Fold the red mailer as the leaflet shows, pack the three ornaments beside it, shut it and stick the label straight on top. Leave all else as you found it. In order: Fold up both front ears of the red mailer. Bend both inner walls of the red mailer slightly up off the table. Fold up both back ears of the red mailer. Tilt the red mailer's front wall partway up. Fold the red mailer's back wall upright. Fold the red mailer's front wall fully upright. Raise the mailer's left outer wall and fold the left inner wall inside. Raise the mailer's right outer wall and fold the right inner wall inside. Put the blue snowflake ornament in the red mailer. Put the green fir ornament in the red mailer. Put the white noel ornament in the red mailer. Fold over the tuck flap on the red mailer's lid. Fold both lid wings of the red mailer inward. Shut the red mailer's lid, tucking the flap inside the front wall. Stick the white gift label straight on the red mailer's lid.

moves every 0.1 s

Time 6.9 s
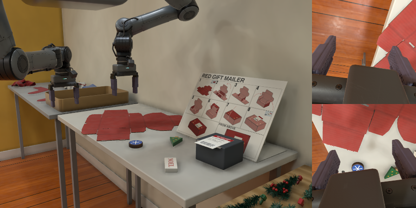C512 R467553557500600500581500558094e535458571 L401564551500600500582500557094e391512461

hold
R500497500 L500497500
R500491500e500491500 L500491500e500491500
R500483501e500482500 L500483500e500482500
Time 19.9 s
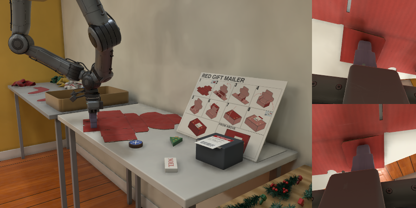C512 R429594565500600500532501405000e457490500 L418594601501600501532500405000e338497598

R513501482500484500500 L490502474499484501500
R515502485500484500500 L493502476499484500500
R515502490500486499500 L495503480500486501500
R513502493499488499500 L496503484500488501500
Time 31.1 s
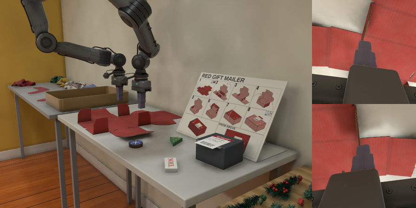C512 R484573575500600500566500425006e484470509 L452573625501600498562498422000e368496600

R480500489500481501526 L490504469498489499500
R481500489500481501500 L493508470498490498500
R480500489500482500519 L493512470497491497500
R479500490500482500500 L493516471497493496500
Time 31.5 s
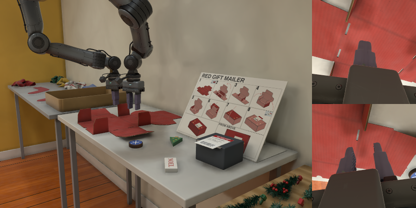C512 R476573571500600500583500444034e484470504 L449577613505600495572493430000e363497592

R480501489500481500509 L495518472496494496500
R481500489500481500500e503497495 L496519472496495495500
R481500490500483500500e503497497 L498516473496496495500e494498484
R489500494500490500500 L498510484497498497500e494500497
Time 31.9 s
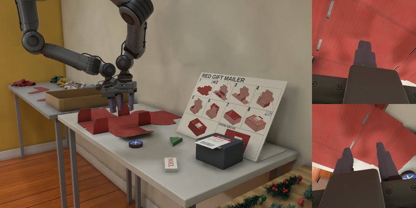C512 R466573565500600500596500471043e485469502 L447585599513599489576484437000e360496584

R497500499 L500503496e495502509
Le496503514
R499500500500499500508 L501500500e497502514
R492500495500493500500 L502504489497502497500e497501506
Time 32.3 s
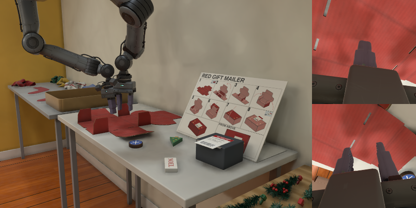C512 R466573565500600500596500473043e486469502 L447586599514598489576482437000e358497589

R485500491500486500517 L504507479493504494500e499499494
R480500489500482500500 L505506475491505493500
R480500489500481500516 L506504478492506493500
R480500489500482500500 L507503481493507493500
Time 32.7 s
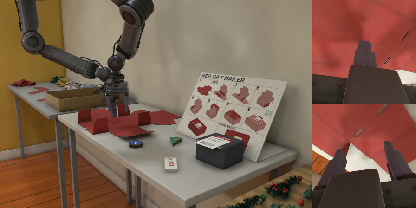C512 R457573561500600500600500500069e486469500 L450588589522594476568467434000e358497585

R480500489500482500508 L507502482493508493500
R480500489500481500500 L508501482493508493500e508499501
R480500489499481500509 L507502483493507494500e508500507
R480501489499482500500 L506502483493507494500e510500507
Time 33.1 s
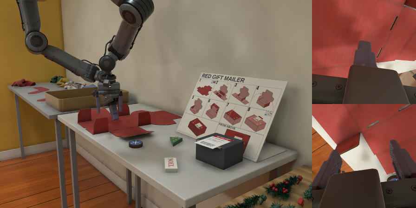C512 R449573556500600500596500528086e486469499 L453589581528589463556454431000e362496585

R480500490500482501508 L507502483493507494500e511499505
R480500489500482501500 L507502481492507493500e513499508
R482500490500482500500 L507501483493507493500e512499512
R487500494500488500500 L503500490495504496500e508500510
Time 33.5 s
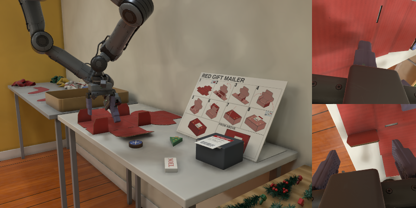C512 R441573551500600500586500551094e486469500 L456590574531582452545443431000e367496589

hold
hold
hold
R502512501 L501504500
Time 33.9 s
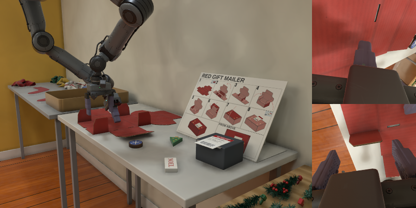C512 R440574551500600500584500554094e486469500 L456590573532581450544441432000e367496590

R503524501 L501508500501501500500
R502528500 L502510500
R502527500e493507506 L501510500
R503522501e495505507 L501508500
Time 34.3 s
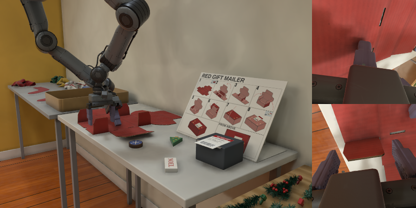C512 R441585551500600499584500554094e482472502 L456593573531581451543441431000e371495592

R504515502 L500508500
R505507503 L500508499
R505502503 L500509499
R507498503
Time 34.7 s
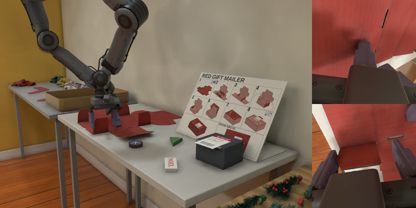C512 R443589553499600500584501554094e481473504 L457595573532581450543441432000e372495593

R507495503
R508490504
R509487505 L499508499
R512485507501501499500
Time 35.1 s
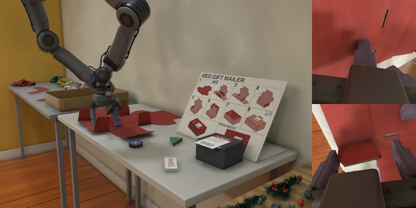C512 R445585554499600499584502554094e483472504 L457595573532581450543441432000e372495593

R515484508
R519484511
R522485513
R526487516
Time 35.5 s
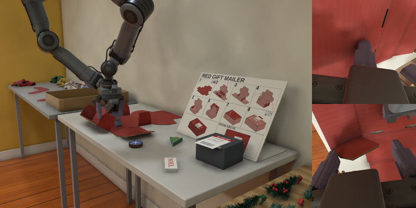C512 R451578558498600499584502554094e486468504 L457595573532581450543441432000e372495593

R528491517e507490509
R529496518e505491511
R528499516e503494510
R524490513
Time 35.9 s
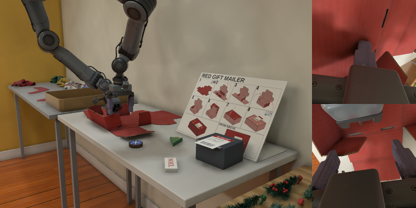C512 R462576565498600499584502553094e488464508 L457595573532581450543441432000e373495593

R522478513
R528483517
R534495520
R537501523
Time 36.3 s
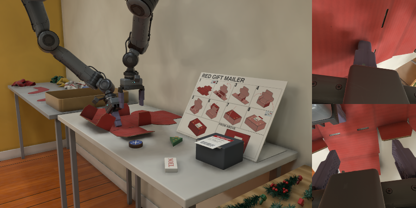C512 R475570573499600500585500553094e491460511 L457595573532581450543441432000e373495593

R537503523
R530512518
R520520512
R509516505
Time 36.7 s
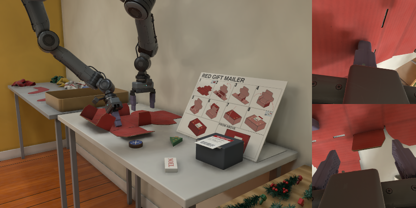C512 R487576580499600500585501553094e488461520 L457595573532581450543441432000e373495593

hold
R501500499
hold
R500503500
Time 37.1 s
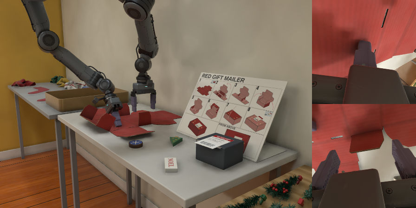C512 R487577580500600500585500553094e487462521 L457595573532581450543441432000e373495593

R500518501
R499531501
R498528500
R498518498
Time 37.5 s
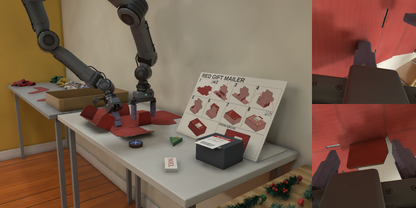C512 R487587581499600500585500553094e481467526 L457595573532581450543441432000e373495593

R496508496
R493502495e503499497
R494498496
R494495495
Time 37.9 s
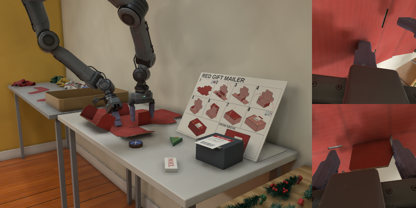C512 R485588580500600501585499553094e481467526 L457595573532581450543441432000e372495593

R492492494
R491490494
R489488493
R486485491
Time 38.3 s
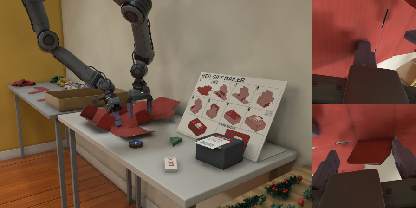C512 R483584578501600501585499553094e484465521 L457595573532581450543441432000e372495593

R482485488
R480486486499499501494
R479489483499493501500
R480492482499487501488
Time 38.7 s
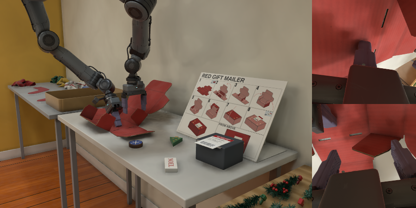C512 R477577574501600501582498557090e488463514 L457595573532581450543441432000e372495593

R480498480498483502500
R481502481498482502493
R483505484499482502500
R486507486499483502500e502498500
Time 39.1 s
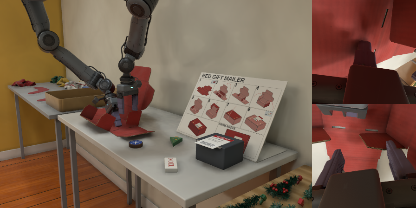C512 R469576567501600501563499578076e490461511 L457595573532581450542441432000e372495593

R489508489499487501500
R492509492499491501500
R495510493
R498510496 L496506498
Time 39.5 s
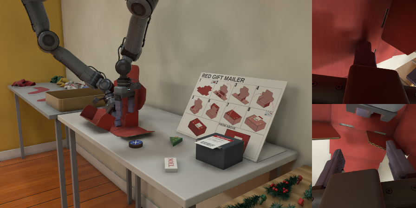C512 R466578564501600502554498584075e491461510 L457595573532581450542441431000e372495593

R499509497 L488497499504500499500
L479486498507500498500e455507486
L471477495508499496500
L472472489507499493500
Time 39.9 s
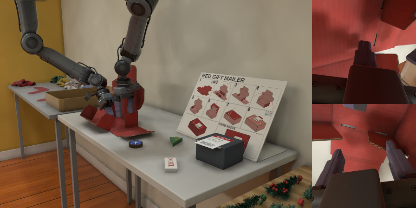C512 R466578564501600502554498584075e491461510 L448587572536583458540446426000e356497588

L469472483506500492500
R502508499 L468474480506500492500
L470481477508499492500
L472495473512498493500
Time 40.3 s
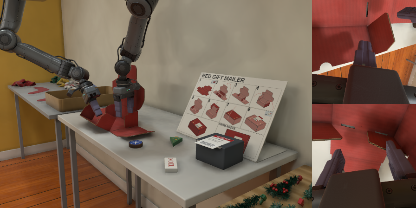C512 R466578564501600502554498584074e491461510 L435578562546583468535450420000e331494580

L475506470515497495500
L477511469516496496500
L484517477514496497500
L496527492
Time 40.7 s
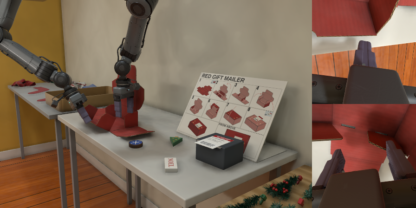C512 R466578564501600502554498584075e491461510 L427585550552585488536465414000e323490574

L506526503
L505514505
L501503501500500500500
hold
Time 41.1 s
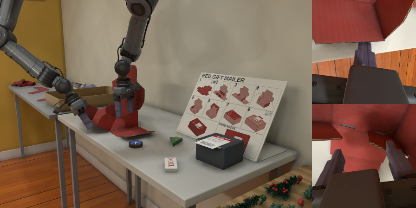C512 R466578564501600502554498584075e491461510 L428590551552585488537466414000e328492574

hold
R503507498497499501500 L506502502
R503507496 L512502503500499500500
R502507496498499501500 L514494504
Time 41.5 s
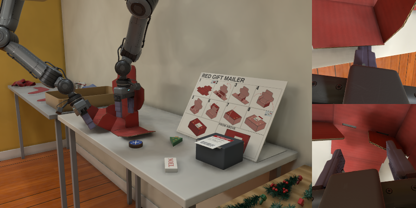C512 R466578564501600502553498585075e491461510 L431591552552585489537466414000e330492574

R499507496 L511485505500499500500
R497506496 L511483507
R496506495 L512485508
R496506495497500502500 L513487509
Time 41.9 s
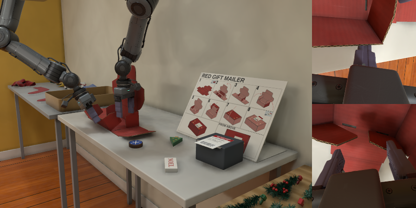C512 R467578564502600502553497585076e491461509 L437584555552585489538466414000e330492574

R496506495496500503500 L514489509
R496504495493500509500 L514493509
R496501495490501514500 L514495509
R494502496491507511500 L509498506
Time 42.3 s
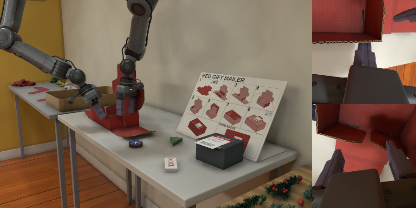C512 R467577564491599495554509584075e491460512 L443581559552585489538466414000e333493575

R492504498493514504500
R492505498495517501500
R492506498495518501500
R492505498495518502500
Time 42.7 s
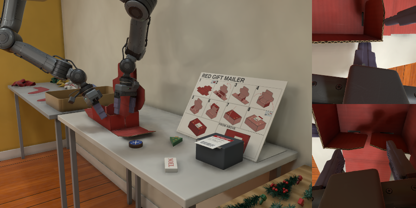C512 R465577566490599494573511567076e489463513 L443581559552585489538466414000e334493575

R492506498496516501500
R494507496498510499500
R495509494501504496500
R495509493503501495500e499502494
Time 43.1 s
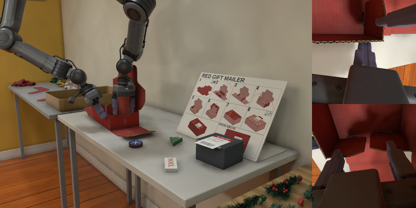C512 R464578566496600498582504558076e488465511 L443581559552585489538466414000e334493575

R495509494503500495500 L498500499
L490497494
R494509494499501500500 L480494492501500501500
R493509497499502500500 L471492507502498504500
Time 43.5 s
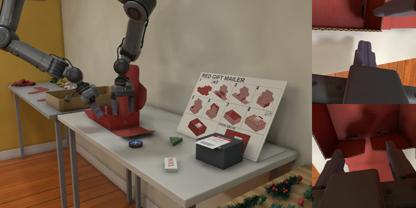C512 R464577566499600500582501557075e488464510 L438578558551585490539467414000e330492574

R492510501500503500500 L469489528504495506500
R492510502 L467489539505495507500
R492510501501501499500 L467489540505495507500
L468490540506495507500
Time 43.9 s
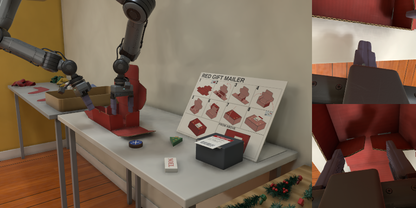C512 R463577568499600499583501555075e487465512 L426574572544590499547476415000e319489578

L469491539505495507500
L473494542504496506500
L478497545502497504500
L483502546
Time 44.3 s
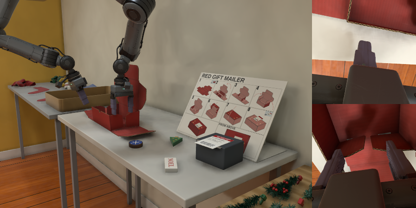C512 R463577568499600499583501555075e487465512 L414571593536593507554485417000e311487584

L487505547
L489506547499500501500
L489507547
L489507546499500500500
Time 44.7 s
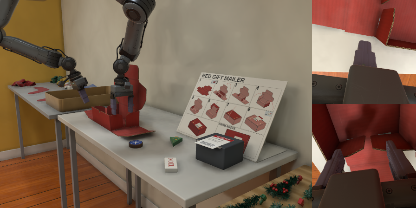C512 R463577568499600499583501555075e487465512 L410574614535593506554485417000e310487588

L489506546498500500500
L489506547
L490507547499500500500
L492511545499500500500
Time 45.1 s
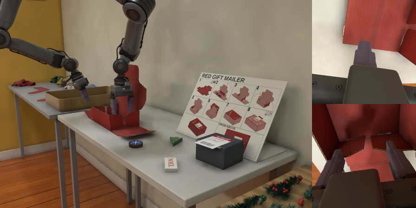C512 R463577568499600499583501555075e487465512 L406577635535593504554483418000e314489594

L496516543498500500500
L503525537497500499500
L507530529497501499500
L505520515
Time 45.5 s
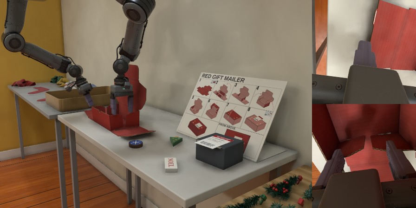C512 R463577568499600499583501555075e487465512 L408587651536593500553479418000e324493605

L500507504500500500500
hold
hold
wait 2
L497500499
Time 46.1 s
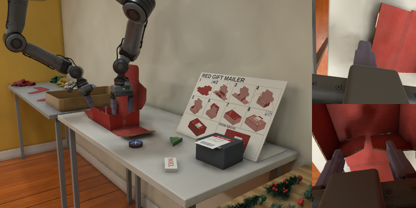C512 R463577568499600499583501555075e487465512 L408588651537593500553479418000e325493606

L496501499
L496501499
hold
hold
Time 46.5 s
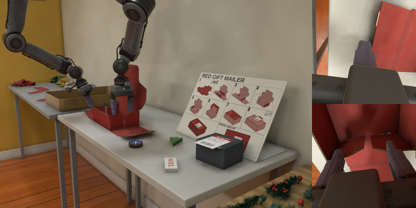C512 R463577568499600499583501555075e487465512 L408588650537593500553479418000e325493606

R496509496501501499497 L502513497
L505524495
L506517493498500499500
L504503493496500498500
